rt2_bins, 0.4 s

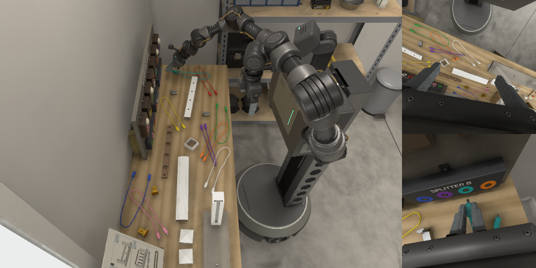R 583 -659 864, 65 -11 -75, -16 -99 0, 12. L 314 39 1281, 0 0 -100, 0 100 0, 110. Base. Camera 605 750 2101, -9 -58 -81, -99 16 0

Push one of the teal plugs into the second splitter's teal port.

0 149 124 128 128 128 128 255 128 128 128 128 128 128 0 128 128 128
